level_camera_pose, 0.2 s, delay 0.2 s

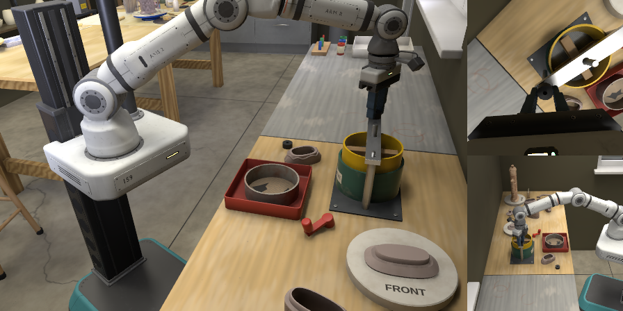R 345 421 900, 0 100 0, -76 0 -65, 30. Base. Camera 594, -3 51 86, 100 6 0
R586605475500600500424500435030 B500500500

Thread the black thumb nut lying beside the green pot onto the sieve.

R586605475500600500404500527021
